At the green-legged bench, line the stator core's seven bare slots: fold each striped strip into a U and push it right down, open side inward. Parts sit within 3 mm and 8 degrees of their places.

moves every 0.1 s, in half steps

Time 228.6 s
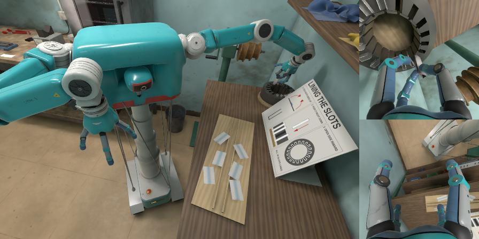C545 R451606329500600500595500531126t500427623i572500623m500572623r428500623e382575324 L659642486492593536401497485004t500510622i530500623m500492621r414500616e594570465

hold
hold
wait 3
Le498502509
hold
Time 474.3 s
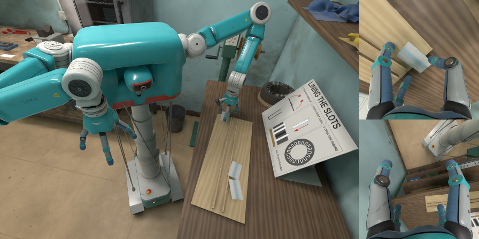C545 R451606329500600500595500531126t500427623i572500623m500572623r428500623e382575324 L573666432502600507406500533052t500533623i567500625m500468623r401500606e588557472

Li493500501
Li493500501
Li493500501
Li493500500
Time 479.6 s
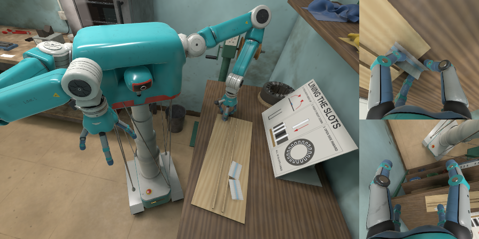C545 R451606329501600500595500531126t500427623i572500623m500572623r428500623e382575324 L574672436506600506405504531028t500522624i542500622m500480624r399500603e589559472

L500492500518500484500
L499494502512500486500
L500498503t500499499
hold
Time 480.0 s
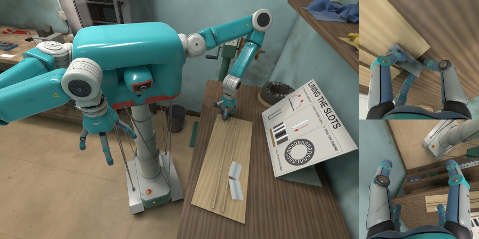C545 R451606329501600500595500531126t500427623i572500623m500572623r428500623e382575324 L574671436513598512406509532028t500522623i542500622m500480624r399500603e591563470

Lt500498499
Lt500498499
hold
Lt500499500
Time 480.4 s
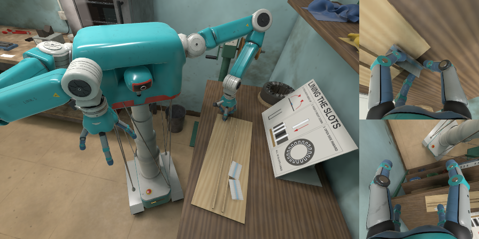C545 R451606329501600500595500531126t500427623i572500623m500572623r428500623e382575324 L574671436513598512406509532027t500521622i542500622m500480624r399500603e591563470

Lt500500501
Lt500496501m500505499
Lt500494501m500506499
Lt500494501m500505500
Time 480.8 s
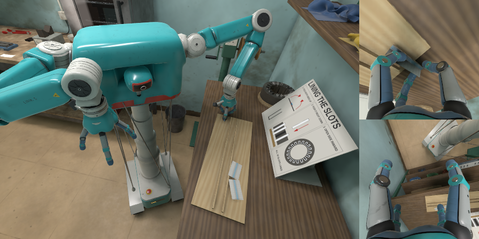C545 R451606329501600500595500531126t500427623i572500623m500572623r428500623e382575324 L574671436513598512406509532022t500518624i542500622m500483624r399500603e591563470

Lt500493501m500505500
Lt500492499m500506499
Lt500493497m500506498
Lt500498496m500504497
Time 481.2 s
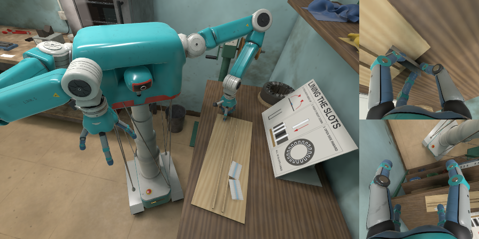C545 R451606329501600500595500531126t500427623i572500623m500572623r428500623e382575324 L574671436513598512406509532011t500511624i542500622m500487624r399500603e591563470

Lt500504498m500500499
Lt500504497m500497499
Lt500505498m500496500
Lt500505499m500496500
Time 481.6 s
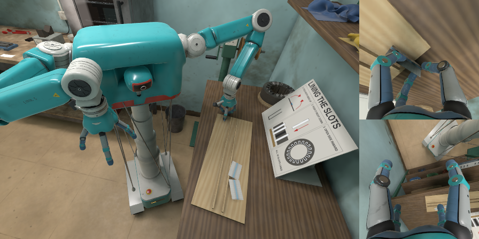C545 R451606329501600500595500531126t500427623i572500623m500572623r428500623e382575324 L574671436513598512406509532018t500516621i542500622m500484623r399500603e591563470

hold
Lt500497502m500502500
hold
Lt500498502
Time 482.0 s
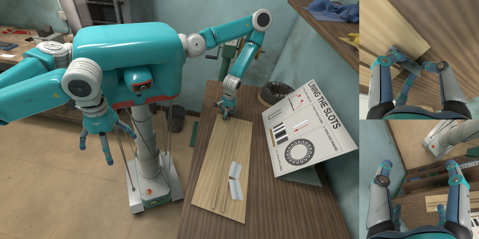C545 R451606329501600500595500531126t500427623i572500623m500572623r428500623e382575324 L574671436513598512406509532019t500516623i542500622m500483623r399500603e591563470

Lt500498501
Lt500499500m500503500
Lm500504499
Lt500499499m500505499
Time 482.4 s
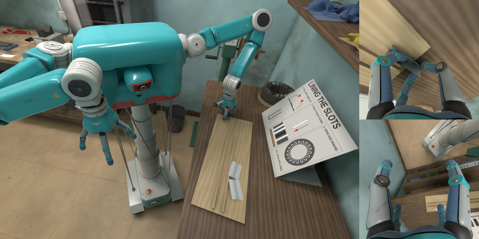C545 R451606329501600500595500531126t500427623i572500623m500572623r428500623e382575324 L574671436513598512406509532017t500515623i542500622m500486623r399500603e591563470

Lt500498499
Lm500503499
Lt500498499m500501499
Lm500499499
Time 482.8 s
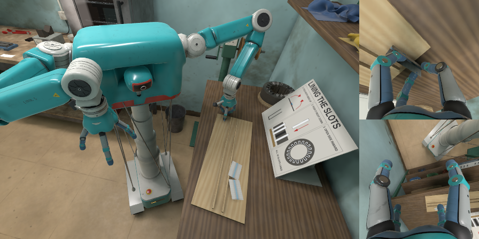C545 R451606329501600500595500531126t500427623i572500623m500572623r428500623e382575324 L574671436513598512406509532014t500514623i542500622m500487623r399500603e591563470

Lm500497499
Lt500500501m500496499
hold
Lt500501501m500501501
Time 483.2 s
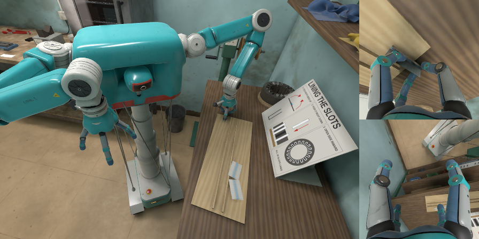C545 R451606329501600500595500531126t500427623i572500623m500572623r428500623e382575324 L574671436513598512406509532018t500515624i542500622m500483622r399500603e591563470

Lt500501500
Lt500501499
Lt500500499
Lm500502499
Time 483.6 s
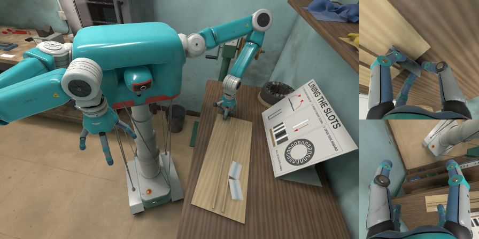C545 R451606329501600500595500531126t500427623i572500623m500572623r428500623e382575324 L574671436513598512406509532019t500516623i542500622m500484624r399500603e591563470

Lm500503499
Lt500499500m500504498
Lt500498500m500504498
Lm500504499
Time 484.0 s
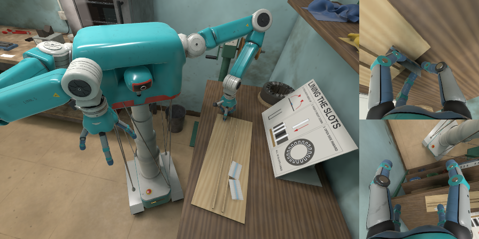C545 R451606329501600500595500531126t500427623i572500623m500572623r428500623e382575324 L574671436513598512406509532016t500515623i542500622m500486622r399500603e591563470

Lt500498500
Lm500501500
hold
Lm500498500
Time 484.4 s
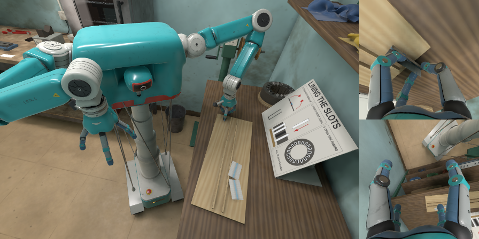C545 R451606329501600500595500531126t500427623i572500623m500572623r428500623e382575324 L574671436513598512406509532015t500514623i542500622m500486623r399500603e591563470

hold
hold
Lt500501500
Lt500502499m500501500
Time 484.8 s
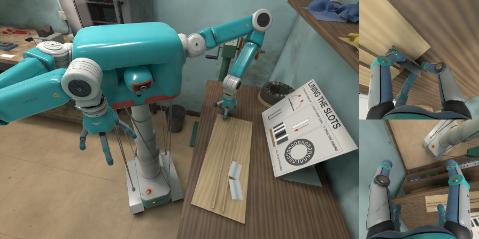C545 R451606329501600500595500531126t500427623i572500623m500572623r428500623e382575324 L574671436513598512406509532017t500515624i542500622m500484623r399500603e591563470

Lt500502499m500502500
Lm500503500
Lm500504499
Lt500499500
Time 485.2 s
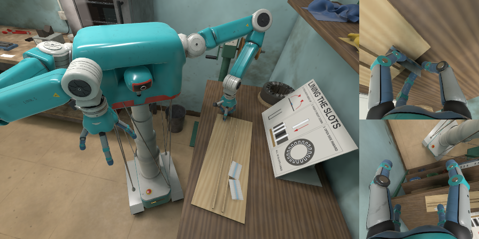C545 R451606329501600500595500531126t500427623i572500623m500572623r428500623e382575324 L574671436513598512406509532017t500517623i542500622m500486623r399500603e591563470

hold
Lm500501499
Lt500499500m500500498
Lt500498501m500499499
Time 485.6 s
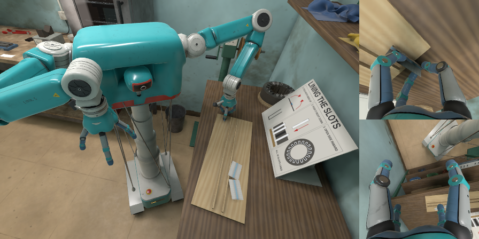C545 R451606329501600500595500531126t500427623i572500623m500572623r428500623e382575324 L574671436513598512406509532017t500516623i542500622m500486623r399500603e591563470

Lt500497501m500498500
hold
hold
Lt500501499m500501501
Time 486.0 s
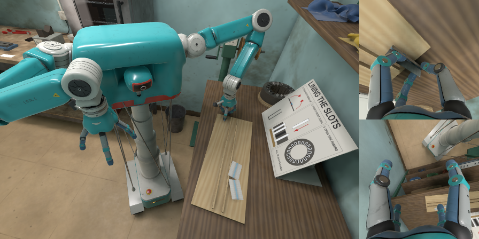C545 R451606329501600500595500531126t500427623i572500623m500572623r428500623e382575324 L574671436513598512406509532017t500514624i542500622m500484623r399500603e591563470

Lt500502498
Lt500505498
Lt500504497m500501499
Lt500500499m500502499
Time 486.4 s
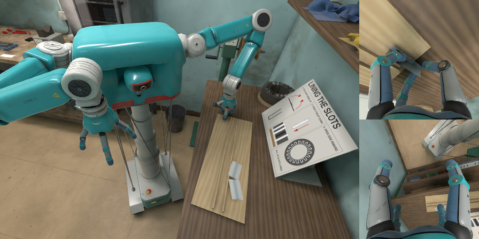C545 R451606329501600500595500531126t500427623i572500623m500572623r428500623e382575324 L574671436513598512406509532021t500518621i542500622m500484624r399500603e591563470

Lt500497501m500503498
hold
Lm500503498
L500498503499500502500
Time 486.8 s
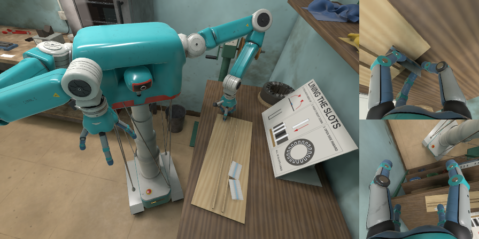C545 R451606329501600500595500531126t500427623i572500623m500572623r428500623e382575324 L574671436513598512406509532016t500516623i542500622m500486622r399500603e591563470

L500498503496500502500t500498501m500502500
L500498503493500502500m500501501
L499496502490500502500t500497500m500499501
L498496499489500504500m500499501
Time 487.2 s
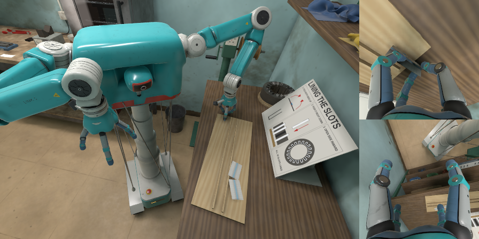C545 R451606329500600500595500531126t500427623i572500623m500572623r428500623e382575324 L574671436511599506405509531015t500514624i541500622m500485623r399500603e590561471

L497498495489500504500
L494498485490500502500
L491496477493500502500
L492496472
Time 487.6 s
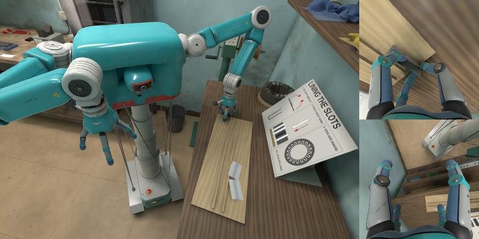C545 R451606329500600500595500531126t500427623i572500623m500572623r428500623e382575324 L573671432509600500405509531016t500513624i541500622m500484624r399500603e590560471

L494498476497500500500
hold
L497498497t500503499m500501498
Lt500505498
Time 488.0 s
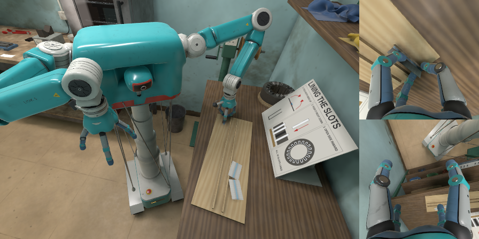C545 R451606329500600500595500531126t500427623i572500623m500572623r428500623e382575324 L572671429509600499405509531016t500515623i541500622m500485623r399500603e591562470

Lt500504499
L502498501t500500501
Lt500498501m500500501
hold
